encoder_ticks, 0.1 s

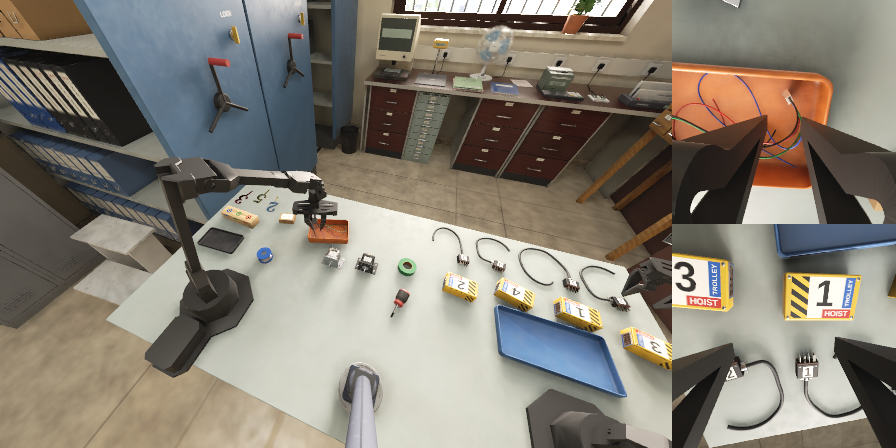R joints -23 4 101 6 76 -21, 403 -595 139, 1 10 -99, 7 99 11, 66. L joints 28 14 105 0 61 46, 403 285 55, -1 0 -100, -32 95 0, 22. Camera -86 28 668, 63 24 -74, 35 -94 0
1783,2096,3202,2116,2915,1810,66,2368,2204,3248,2052,2743,2574,22

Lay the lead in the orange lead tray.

1783,2096,3202,2116,2915,1810,66,2367,2167,3219,2052,2806,2573,22
